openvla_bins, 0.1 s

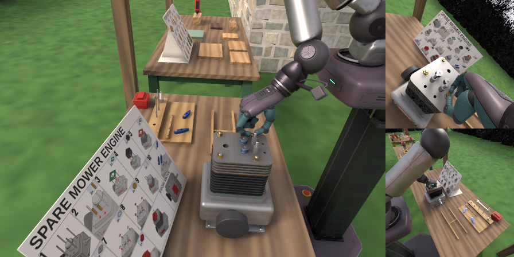R 158 20 680, -3 81 58, -99 7 -15, 1, tips 17 35 107, 18 59 108, 6 43 74, -10 40 66, -21 39 60. Base. Camera 628, 3 -81 -59

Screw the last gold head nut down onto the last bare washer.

128 128 128 128 144 140 0 129 130 127 129 126 126 128 129 127 128 129 127 128 128 127 128 128 128
